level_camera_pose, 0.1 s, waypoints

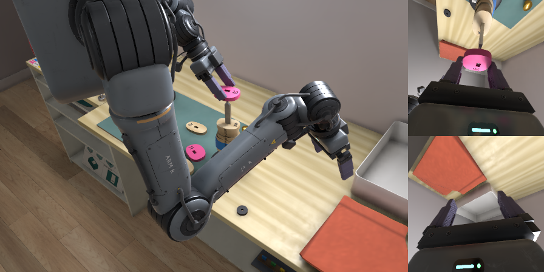R 268 661 648, 32 94 13, -37 0 93, 94. L 19 622 922, 52 82 -24, 42 0 91, 57. Base. Camera 948, -5 65 75, 100 7 0
R567665412532594513463500593094 L505655480552582476542500591057 B500500500

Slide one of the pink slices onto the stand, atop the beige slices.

L505664480552582476541500591047 B500499500
